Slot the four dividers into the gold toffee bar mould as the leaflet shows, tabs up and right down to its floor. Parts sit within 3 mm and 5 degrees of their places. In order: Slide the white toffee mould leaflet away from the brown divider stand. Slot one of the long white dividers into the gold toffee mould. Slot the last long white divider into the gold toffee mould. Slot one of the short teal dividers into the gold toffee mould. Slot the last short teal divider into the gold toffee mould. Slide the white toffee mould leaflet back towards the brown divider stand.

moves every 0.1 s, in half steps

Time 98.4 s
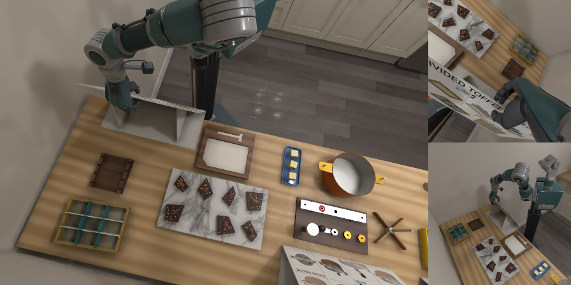C569 R445669351511587549481550416019t515530624i524564625m506563625r490540566l479539560e510574339

R500500503i500496500m500496500
Rt500503500i500495500m500496500
Rm500496500
Rt500503500i500495500m500496500
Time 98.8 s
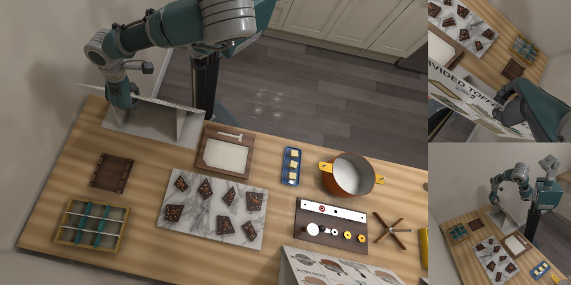C569 R445669351511587549481550416010t515533624i524558625m506558625r490540566l479539560e510574339

Rt500503500i500495500m500496500
Ri500495500m500496500
Rt500503500i500495500m500496500
Rt500503501i500495500m500496501
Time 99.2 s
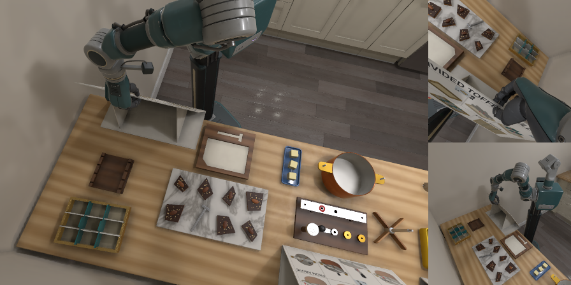C569 R445669351511587549481550416003t516536624i524554626m506554625r490540566l479539560e510574339

Rt499503500m500496500
R500498500t499500500m500500499
R498496488t501510496i498494497m500496497r500500499l500500499
R495492475t502519492i497490495m499493495r500500497l500500497
